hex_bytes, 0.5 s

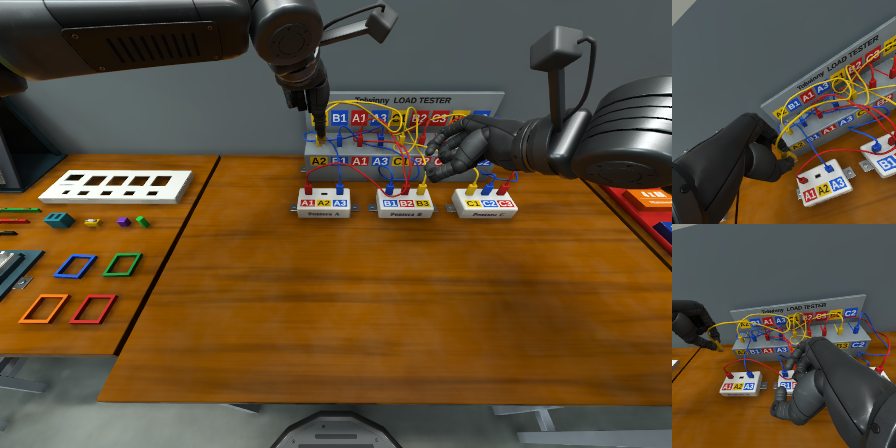R 141 240 333, -68 71 18, 25 0 97, 15, tips 17 25 107, 17 68 107, 7 44 74, -10 40 66, -21 39 59. L -28 229 426, 8 99 9, 5 8 -100, 0, tips 15 -37 125, 16 -56 126, 7 -45 63, -10 -43 56, -22 -42 51. Base. Head 0 36. Camera 427, 0 76 65, 100 0 0

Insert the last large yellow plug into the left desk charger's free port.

78684475B8218007E1D6880080080080080080080080080080080080080080080079F862C79800800800FFF800800800800800800800800800800800800800800800800800800800800
